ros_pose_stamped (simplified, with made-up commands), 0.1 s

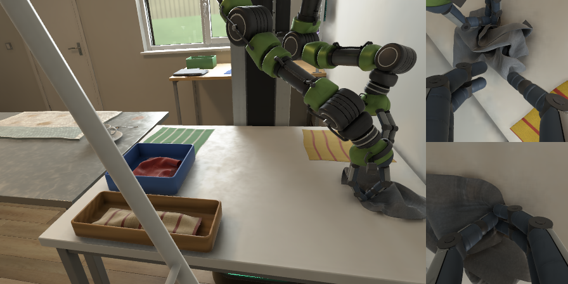R 449 282 18, 1 5 -100, -16 -98 -5, 0, tips 0 -7 146, 12 4 147, -12 4 147. L 327 327 97, 55 0 -84, -70 -54 -46, 25, tips 0 22 145, 12 -21 146, -12 -21 146. Base. Camera 1071 42 451, -88 -21 -42, -20 98 -7
right_pose: {position: {x: 0.4493, y: 0.2823, z: 0.0182}, orientation: {x: -0.996, y: 0.083, z: -0.003, w: 0.025}}
right_gripper: {position: 0.0000}
right_thumb: {thumb_x: 0.0000, thumb_y: -0.0074, thumb_z: 0.1461}
right_index: {index_x: 0.0115, index_y: 0.0043, index_z: 0.1472}
right_middle: {middle_x: -0.0115, middle_y: 0.0043, middle_z: 0.1471}
left_pose: {position: {x: 0.3265, y: 0.3271, z: 0.0968}, orientation: {x: -0.841, y: 0.460, z: -0.250, w: 0.138}}
left_gripper: {position: 0.0254}
left_thumb: {thumb_x: 0.0000, thumb_y: 0.0219, thumb_z: 0.1455}
left_index: {index_x: 0.0115, index_y: -0.0207, index_z: 0.1464}
left_middle: {middle_x: -0.0115, middle_y: -0.0207, middle_z: 0.1461}
base: {forward: 0.0000, left: 0.0000, turn_left: 0.000}

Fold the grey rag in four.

right_pose: {position: {x: 0.4478, y: 0.2802, z: 0.0153}, orientation: {x: -0.996, y: 0.083, z: -0.001, w: 0.023}}
right_thumb: {thumb_x: 0.0000, thumb_y: 0.0106, thumb_z: 0.1381}
right_index: {index_x: 0.0115, index_y: -0.0067, index_z: 0.1412}
right_middle: {middle_x: -0.0115, middle_y: -0.0057, middle_z: 0.1411}
left_pose: {position: {x: 0.3271, y: 0.3275, z: 0.0965}, orientation: {x: -0.841, y: 0.460, z: -0.249, w: 0.138}}
left_thumb: {thumb_x: 0.0000, thumb_y: 0.0218, thumb_z: 0.1457}
left_index: {index_x: 0.0115, index_y: -0.0206, index_z: 0.1466}
left_middle: {middle_x: -0.0115, middle_y: -0.0211, middle_z: 0.1462}
base: {forward: 0.0001, left: -0.0001, turn_left: 0.000}
